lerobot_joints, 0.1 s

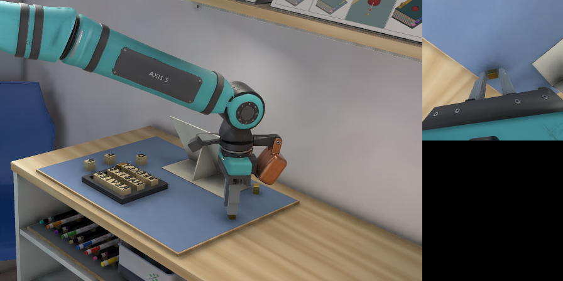R joints 29 11 102 0 67 8, 657 -326 820, 0 0 -100, 60 80 0, 29. Camera -392 -1174 1490, 70 61 -36, 68 -73 7
{"j1.pos": 28.7, "j2.pos": 10.5, "j3.pos": 102.2, "j4.pos": 0.1, "j5.pos": 67.2, "j6.pos": 7.9, "grip.pos": 26}

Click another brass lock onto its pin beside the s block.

{"j1.pos": 28.7, "j2.pos": 10.7, "j3.pos": 102.6, "j4.pos": 0.1, "j5.pos": 66.5, "j6.pos": 7.8, "grip.pos": 26}
